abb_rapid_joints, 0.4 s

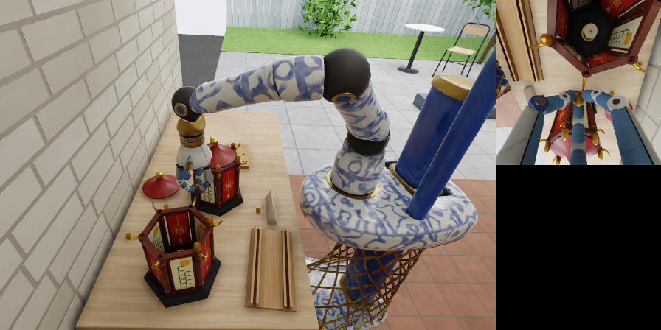R joints -43 45 -61 94 41 67 15, 543 16 243, -1 -2 -100, 73 -68 0, 12, tips 0 -13 147, 12 7 146, -12 8 147. Torso joints 591. Base. Camera 523 616 765, -16 -79 -60, -99 16 4
MoveAbsJ [-43.0,45.0,-61.3,94.3,41.0,67.2,14.6], vmax, fine, tool0;
g_MoveTo 11.9;
Set_thumb [0.0,-13.1,146.5];
Set_index [12.3,7.4,146.1];
Set_middle [-12.3,7.5,147.0];
Set_torso [591.1];
Set_base [0.0,0.0,0.0];

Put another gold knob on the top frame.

MoveAbsJ [-34.2,57.0,-58.2,70.1,46.4,76.5,31.6], vmax, fine, tool0;
g_MoveTo 0.0;
Set_thumb [0.0,-4.2,141.8];
Set_index [2.6,2.3,141.4];
Set_middle [-0.8,-0.5,140.6];
Set_base [0.0,-0.1,0.0];
